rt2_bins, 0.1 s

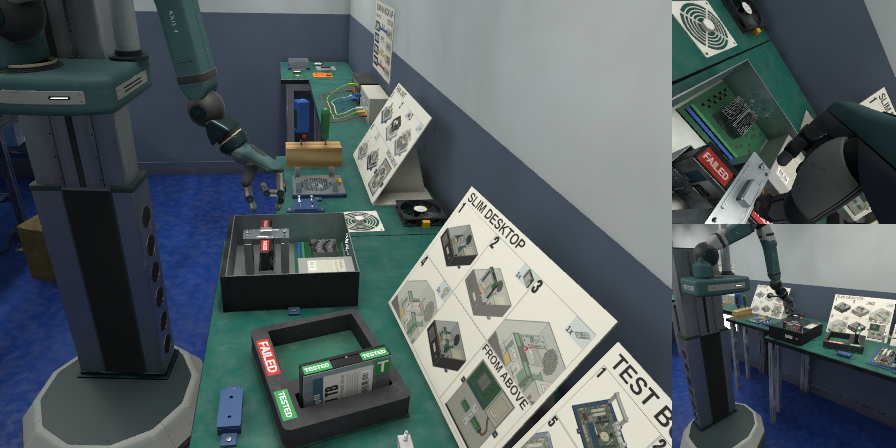R 156 505 167, 25 3 -97, -13 99 0, 22, tips 15 21 124, 15 72 125, 6 44 75. Base. Camera 1165 654 661, -88 0 -47, -1 100 2

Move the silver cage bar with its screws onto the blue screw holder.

0 129 128 124 128 128 128 195 128 128 128 128 128 128 128 128 128 128 128 128
